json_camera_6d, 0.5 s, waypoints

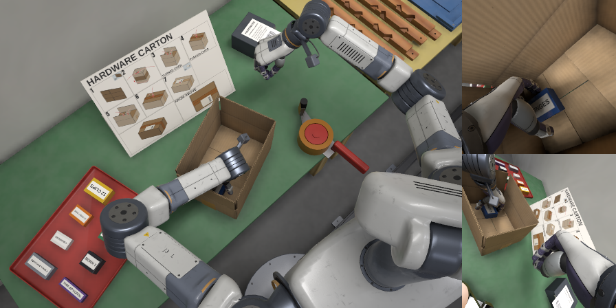R 107 -227 1163, 4 37 93, -99 12 0, 0, tips 15 41 123, 21 51 126, 4 50 125, -13 51 122, -28 53 110. L -48 99 1250, 18 58 80, 88 26 -39, 84, tips 15 3 124, 23 -95 126, 7 -97 125, -10 -40 64, -22 -40 58. Base. Camera 2030, 0 -38 -93
{"right": {"position": [0.107, -0.227, 1.163], "rotation": [0.108, 0.921, -0.375, -0.993, 0.116, -0.002], "gripper": 0.000, "thumb": [0.015, 0.041, 0.123], "index": [0.021, 0.051, 0.126], "middle": [0.004, 0.050, 0.125], "ring": [-0.013, 0.051, 0.122], "little": [-0.028, 0.053, 0.110]}, "left": {"position": [-0.048, 0.099, 1.250], "rotation": [0.434, -0.773, 0.462, 0.883, 0.264, -0.387], "gripper": 0.084, "thumb": [0.015, 0.003, 0.124], "index": [0.023, -0.095, 0.126], "middle": [0.007, -0.097, 0.125], "ring": [-0.010, -0.040, 0.064], "little": [-0.022, -0.040, 0.058]}, "base": [0.000, 0.000, 0.000]}

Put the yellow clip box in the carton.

{"right": {"position": [0.106, -0.227, 1.163], "rotation": [0.108, 0.920, -0.375, -0.993, 0.116, -0.002], "gripper": 0.000, "thumb": [0.015, 0.044, 0.123], "index": [0.021, 0.048, 0.125], "middle": [0.004, 0.049, 0.125], "ring": [-0.013, 0.052, 0.122], "little": [-0.028, 0.053, 0.109]}, "left": {"position": [-0.051, 0.002, 1.084], "rotation": [0.397, -0.791, 0.465, 0.898, 0.231, -0.373], "gripper": 0.085, "thumb": [0.015, 0.003, 0.124], "index": [0.024, -0.097, 0.125], "middle": [0.007, -0.097, 0.126], "ring": [-0.010, -0.040, 0.066], "little": [-0.022, -0.040, 0.058]}, "base": [0.000, 0.000, 0.000]}
